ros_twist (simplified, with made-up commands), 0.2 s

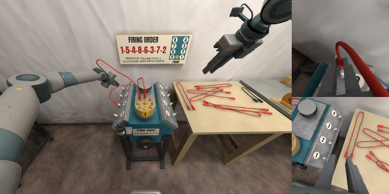R 579 -298 368, 46 9 -88, 20 -98 0, 25. L 922 266 66, 64 -21 -74, 51 -60 61, 14. Base. Head 0 40. Camera 141 -1 575, 76 0 -65, 0 -100 0

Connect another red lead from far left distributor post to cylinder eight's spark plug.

right_twist: {linear: {x: 0.000, y: 0.000, z: 0.000}, angular: {x: 0.00, y: 0.00, z: 0.00}}
right_gripper: {position: 0.025}
left_twist: {linear: {x: 0.000, y: 0.000, z: 0.000}, angular: {x: 0.00, y: 0.00, z: 0.00}}
left_gripper: {position: 0.000}
cmd_vel: {linear: {x: 0.000, y: 0.000}, angular: {z: 0.00}}
head: {pan: 0.00, tilt: 0.00}
